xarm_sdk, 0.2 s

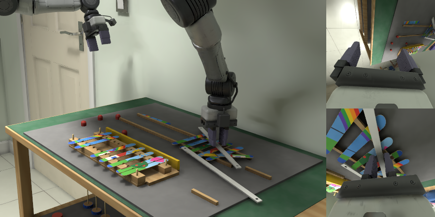R 380 -324 36, -1 -1 -100, 98 -21 0, 21. L 223 330 235, 10 -38 -92, 22 -89 40, 94. Base. Camera -268 -1322 492, 41 87 -29, 91 -42 1
right.set_servo_cartesian([379.8, -323.9, 36.4, -179.8, 0.5, 78.0])
right.set_gripper_position(192)
left.set_servo_cartesian([222.7, 329.7, 235.5, 156.6, -0.4, 14.2])
left.set_gripper_position(850)
base.move(0.0, 0.0, 0.0)

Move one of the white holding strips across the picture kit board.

right.set_servo_cartesian([379.8, -323.8, 32.2, -179.6, 0.9, 78.0])
